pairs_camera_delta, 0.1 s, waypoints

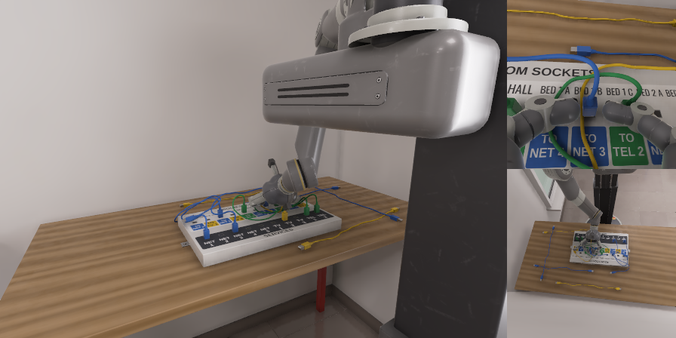R 46 112 996, -30 36 88, 91 -17 38, 21, tips 0 -23 158, 30 125 157, 0 21 160, -30 124 158. Base. Camera 404, -1 -97 -23

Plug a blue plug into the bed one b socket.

position x=+0 y=-11 z=+1 rotation rx=-1.4 ry=+0.6 rz=+0.9 grip=-1 thumb thumb_x=+0 thumb_y=+0 thumb_z=+0 index index_x=+0 index_y=+1 index_z=+0 middle middle_x=+0 middle_y=-1 middle_z=+0 ring ring_x=+0 ring_y=+1 ring_z=+0 | base forward=+0 left=+0 turn_left=+0.0
